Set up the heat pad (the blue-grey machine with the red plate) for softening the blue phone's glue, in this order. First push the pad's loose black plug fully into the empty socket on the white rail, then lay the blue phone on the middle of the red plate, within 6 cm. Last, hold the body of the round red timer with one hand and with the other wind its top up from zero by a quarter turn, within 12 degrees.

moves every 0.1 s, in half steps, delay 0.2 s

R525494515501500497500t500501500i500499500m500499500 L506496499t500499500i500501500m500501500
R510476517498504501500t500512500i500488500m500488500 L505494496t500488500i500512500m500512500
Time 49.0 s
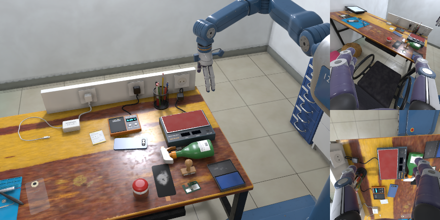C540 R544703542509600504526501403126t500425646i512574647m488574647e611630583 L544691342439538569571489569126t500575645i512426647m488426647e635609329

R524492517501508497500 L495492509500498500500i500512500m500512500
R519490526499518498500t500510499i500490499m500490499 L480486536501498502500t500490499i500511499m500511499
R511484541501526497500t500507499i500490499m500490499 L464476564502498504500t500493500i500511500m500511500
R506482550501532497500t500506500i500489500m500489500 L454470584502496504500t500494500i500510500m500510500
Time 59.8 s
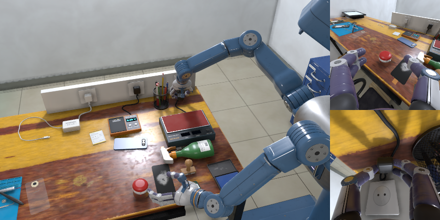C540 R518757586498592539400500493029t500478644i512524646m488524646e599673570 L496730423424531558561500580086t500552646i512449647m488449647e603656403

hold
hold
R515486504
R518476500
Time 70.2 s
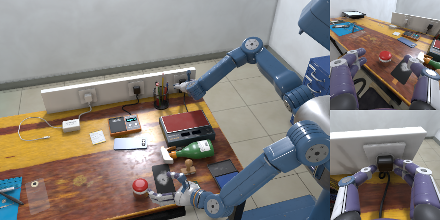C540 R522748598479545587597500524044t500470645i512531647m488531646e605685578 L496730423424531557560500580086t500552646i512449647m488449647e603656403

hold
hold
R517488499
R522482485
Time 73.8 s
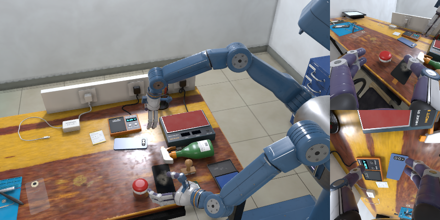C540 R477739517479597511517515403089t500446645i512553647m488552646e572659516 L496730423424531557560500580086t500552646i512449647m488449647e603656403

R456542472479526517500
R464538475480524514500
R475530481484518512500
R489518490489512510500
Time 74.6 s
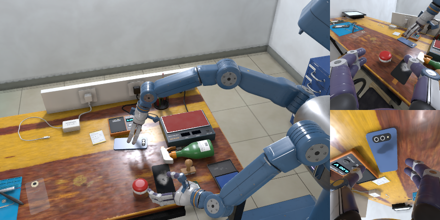C540 R463751508466594498493496400089t500446645i512553647m488552646e565673512 L496730423424531557560500580086t500552646i512449647m488449647e603656403

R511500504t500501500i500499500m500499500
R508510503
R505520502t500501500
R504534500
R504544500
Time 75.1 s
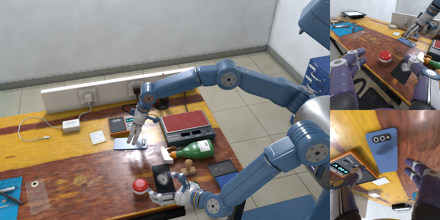C540 R462753508466594499493496400088t500447645i512552647m488552646e564674512 L496730423424531557560500580086t500552646i512449647m488449647e603656403

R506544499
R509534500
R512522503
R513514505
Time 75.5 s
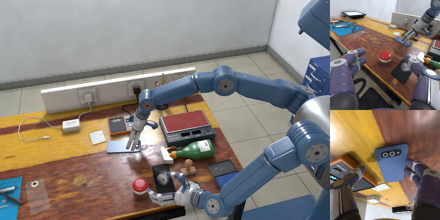C540 R461762507466594498493496400088t500447645i512552646m488552646e562680511 L496730423424531557560500580086t500552646i512449647m488449647e603656403

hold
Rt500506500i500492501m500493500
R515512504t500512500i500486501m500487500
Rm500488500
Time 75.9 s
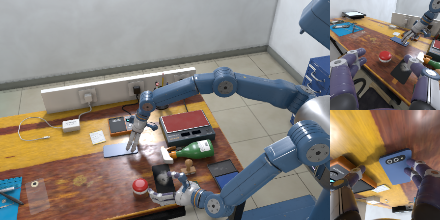C540 R461762507465594497492494400088t500448645i512556646m488550646e562681511 L496730423424531557560500580086t500552646i512449647m488449647e603656403

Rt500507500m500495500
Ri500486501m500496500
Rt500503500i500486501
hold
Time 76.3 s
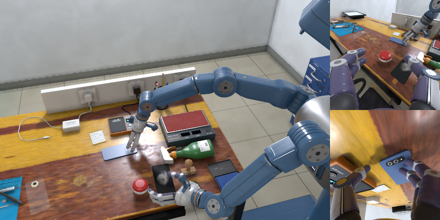C540 R461762507465594497492494400070t500459645i512552646m488540646e562681511 L496730423424531557560500580086t500552646i512449647m488449647e603656403

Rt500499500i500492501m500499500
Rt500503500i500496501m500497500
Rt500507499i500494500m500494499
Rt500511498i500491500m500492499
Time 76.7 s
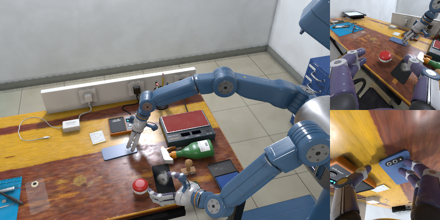C540 R461762507465594497492494400066t500460645i512549646m488537646e562681511 L496730423424531557560500580086t500552646i512449647m488449647e603656403

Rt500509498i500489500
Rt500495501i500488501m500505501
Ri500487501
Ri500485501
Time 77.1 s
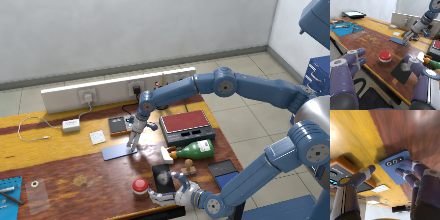C540 R461762507465594497492494400054t500469644i512548646m488532646e562681511 L496730422424531557560500580086t500552646i512449647m488449647e603656403

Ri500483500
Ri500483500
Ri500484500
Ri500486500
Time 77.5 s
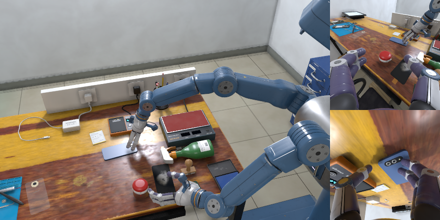C540 R461762507465594497492494400060t500462646i512541646m488537647e562681511 L496730422424531557560500580086t500552646i512449647m488449647e603656403

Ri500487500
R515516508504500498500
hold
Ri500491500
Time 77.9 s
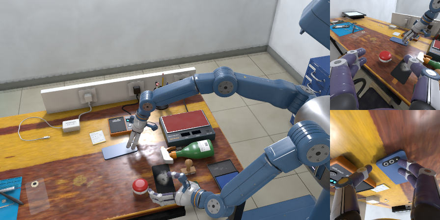C540 R461761506465594497493494400057t500462646i512536646m488537647e562681511 L496730422424531557560500580086t500552646i512449647m488449647e603656403

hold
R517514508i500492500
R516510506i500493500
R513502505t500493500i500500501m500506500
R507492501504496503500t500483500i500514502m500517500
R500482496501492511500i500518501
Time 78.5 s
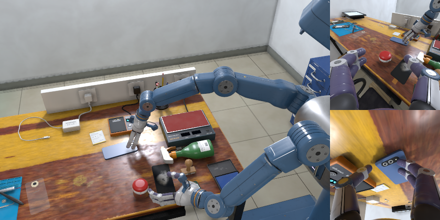C540 R461761507465594497492494400057t500462646i512534646m488538647e562681511 L496730423424531557560500580086t500552646i512449647m488449647e603656403

R494476487500488518500i500517500
R488474484498482523500i500509499
R482482482496480524500i500504499m500501500
R479488483495480522500
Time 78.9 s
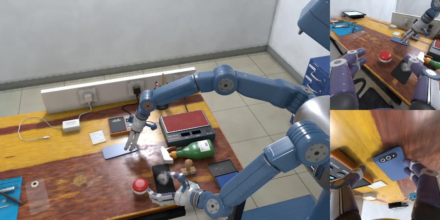C540 R458758504458591494500494400089t500446646i512551648m488553647e563677511 L496730423424531557560500580086t500552646i512449647m488449647e603656403

R482496484496482520500i500501499
R483500484496484520500
R488504484497486517500
R491508486498488514500
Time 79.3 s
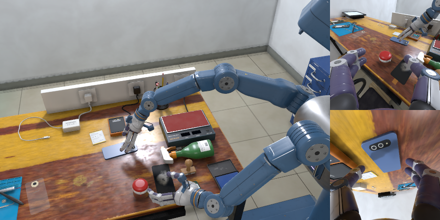C540 R452757500447583485515492402091t500445646i512554647m488554647e563678512 L496730423424531557560500580086t500552646i512449647m488449647e603656403

R496512491498492510500
R500516496497496508500
R505518497
R509516500
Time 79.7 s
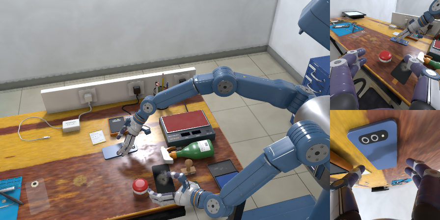C540 R448759497441578479523492403092t500445646i512554647m488554647e561683511 L496730423424531557560500580086t500552646i512449647m488449647e603656403

R512512501
R512508503
hold
R511498504
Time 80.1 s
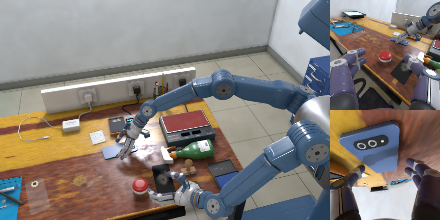C540 R447763496440577478524491403092t500445646i512554647m488554647e561685511 L496730423424531557560500580086t500552646i512449647m488449647e603656403

Rt500507500i500493500m500493500
Rt500512500i500488500m500489500
Ri500488500m500489500
Rt500501500i500495500m500495500
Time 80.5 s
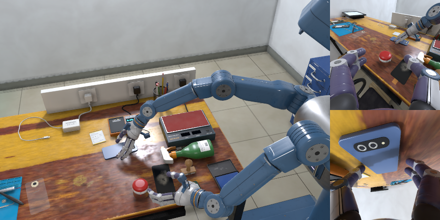C540 R447763496440577478524491403085t500449646i512551647m488550647e561685511 L496730423424531557560500580086t500552646i512449647m488449647e603656403

Rm500499500
Rt500503500i500496500m500496500
Rt500510499i500492499m500492499
Rt500510499i500491499m500492499
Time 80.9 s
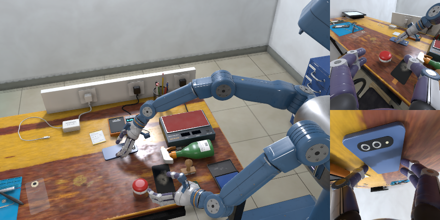C540 R447763496440577478524491403072t500453646i512542647m488543647e561685511 L496730423424531557560500580086t500552646i512449647m488449647e603656403

Rt500510499i500490499m500492499
Rt500511499i500488499m500493499
Rm500495500
Ri500487499m500496500
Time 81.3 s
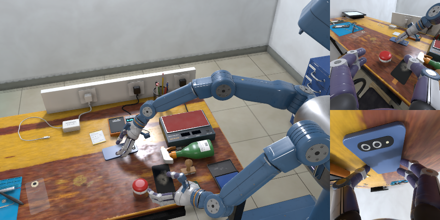C540 R447763496440577478524491403061t500458645i512541646m488533646e561685511 L496730423424531557560500580086t500552646i512449647m488449647e603656403

Rt500504500i500492500m500501501
Rt500504500
R512506503i500493500m500498500
Rt500502500i500494500m500498500
R514506502502504499500t500501500i500495500m500499500
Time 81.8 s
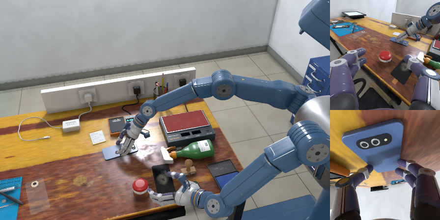C540 R447762496440577478524491403050t500465645i512535646m488531646e561685511 L496730423424531557560500580086t500552646i512449647m488449647e603656403

R516506501501510497500t500500501m500501500
R519506502501518497500i500496500
R521506503503526496500t500500499
R523506502502532495500t500500499m500501500
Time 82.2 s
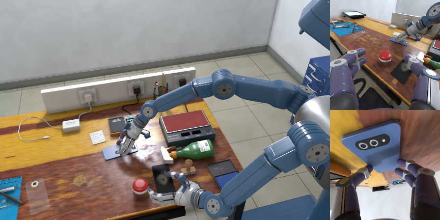C540 R448762496439577482517491402051t500464646i512534646m488530646e561682510 L496730423424531557560500580086t500552646i512449647m488449647e603656403

R523506502502534495500i500497500
R524506504502536495500t500501500
R524504504502536495500
R524504504502536495500
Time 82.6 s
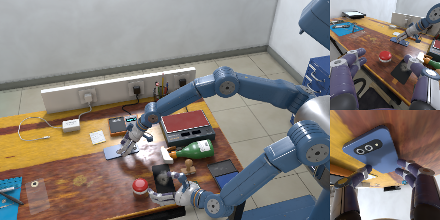C540 R451762496439579496495491401054t500462645i512535646m488531646e563678506 L496730423424531557560500580086t500552646i512449647m488449647e603656403

R522504505502532495500
R518504505503524496500i500497500m500501500
R515504504501516497500
hold
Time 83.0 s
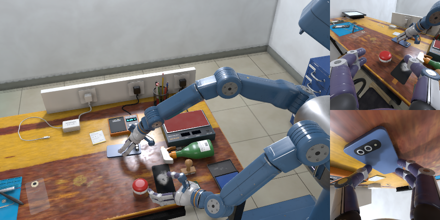C540 R454762497442581509474492404054t500461645i512535646m488531646e563676502 L496730423424531557560500580086t500552646i512449647m488449647e603656403

R511504504502506499500
hold
R509504505502502499500
hold
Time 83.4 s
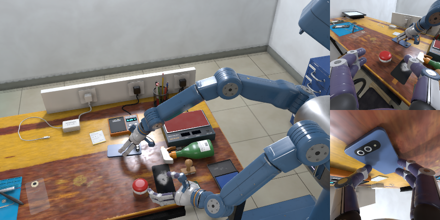C540 R454762497443581511471492405055t500461645i512535646m488532646e563676501 L496730423424531557560500580086t500552646i512449647m488449647e603656403

hold
R509500505t500502500
R509494505501500497500t500497501i500502501m500506501
R509488505500494496500t500489501i500512501m500515501
R509482505502488495500t500485500i500517500m500519500
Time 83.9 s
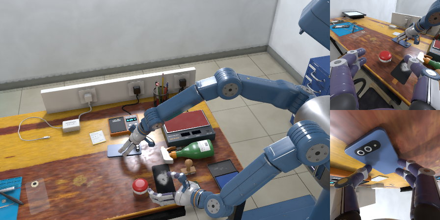C540 R454762497443582511471492405055t500461645i512535647m488532646e563676502 L496730423424531557560500580086t500552646i512449647m488449647e603656403

R509482505501482493500i500515499m500515499
R510486506499478489500i500508499
R510492506499478489500m500504500
R512496506500480491500
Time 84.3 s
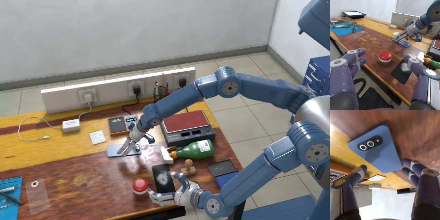C540 R455759497447584505480494402086t500448646i512551647m488551647e563676504 L496730423424531557560500580086t500552646i512449647m488449647e603656403

R512498506500482491500
R514500507500484491500
R514506507499488494500
R516514506500492496500
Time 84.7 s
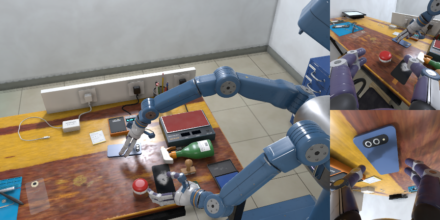C540 R455759497453588498494494400089t500446646i512552647m488553647e562679506 L496730423424531557560500580086t500552646i512449647m488449647e603656403

R515520504
R514522502499498498500
R514518502
R515512504
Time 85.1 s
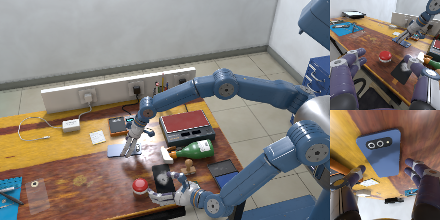C540 R455762498455589495500494400089t500446646i512552647m488553647e562682507 L496730423424531557560500580086t500552646i512449647m488449647e603656403

hold
Rt500499500
Rt500508500i500494500m500494500
Rt500513500i500488500m500488500
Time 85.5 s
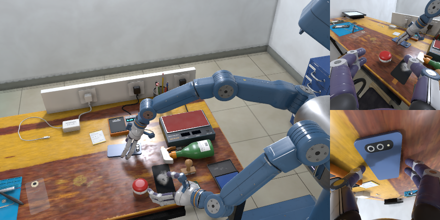C540 R455763497455589494500494400089t500446646i512552647m488553647e561682507 L496730423424531557560500580086t500552646i512449647m488449647e603656403

Rt500512500i500488500m500488500
Ri500495500m500495500
Rt500505500i500496500m500495500
Rt500497500i500497500m500498500
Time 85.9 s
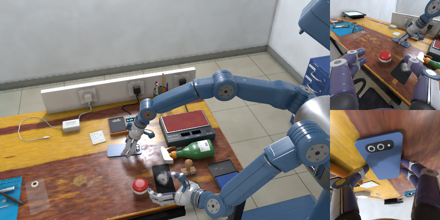C540 R455763498455589495500494400069t500456646i512542647m488542647e561682507 L496730423424531557560500580086t500552646i512449647m488449647e603656403

Rt500501500i500494500m500496500
Rt500504500i500492499m500495499
hold
Rt500510499i500489499m500492499
Rt500511499i500489499m500493499
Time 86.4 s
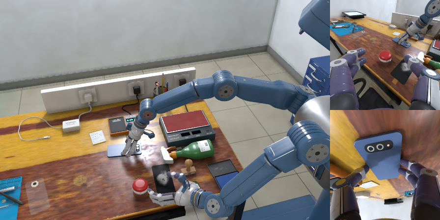C540 R455763497455589494500494400066t500455645i512540646m488537646e561682507 L496730423424531557560500580086t500552646i512449647m488449647e603656403

Ri500488499m500494500
hold
Rt500506500i500490500m500500501
R516506501502506499500t500504500i500491500m500503501
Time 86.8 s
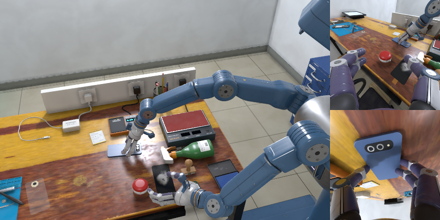C540 R455763498455589494500494400061t500457645i512540646m488530646e561682507 L496730423424531557560500580086t500552646i512449647m488449647e603656403

R518506500502512499500t500503500i500492500
R521504499501520497500t500503500i500493500m500503500
R524504500501528497500t500503500i500494500
R526502499501536497500t500505500i500493500m500501500
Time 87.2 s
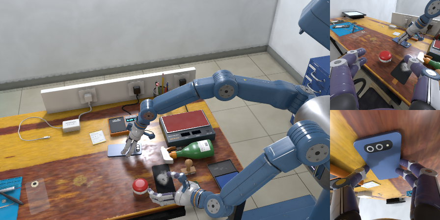C540 R456763497455589498493494400063t500455645i512540647m488532646e562681505 L496730423424531557560500580086t500552646i512449647m488449647e603656403

R527502501501538497500t500509499i500491499m500498499
R527502501501538497500t500512499i500489499m500495499
R527502501501538497500
R529502501501538497500t500506500i500490499m500500501
